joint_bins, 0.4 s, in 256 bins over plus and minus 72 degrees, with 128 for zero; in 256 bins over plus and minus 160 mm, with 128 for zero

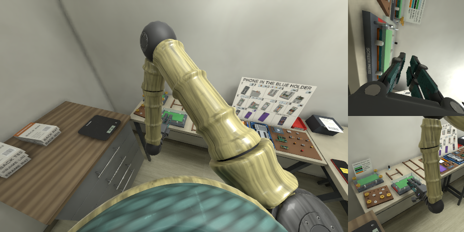R joints 116 -10 20 127 57 108 96, 645 -163 96, 80 -60 2, -8 -7 99, 15. Torso joints 664. Base. Head -19 46. Camera 126 -26 664, 66 -23 -72, -33 -95 0

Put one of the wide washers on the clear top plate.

131 139 138 114 131 110 155 41 129 128 128 128 128 128
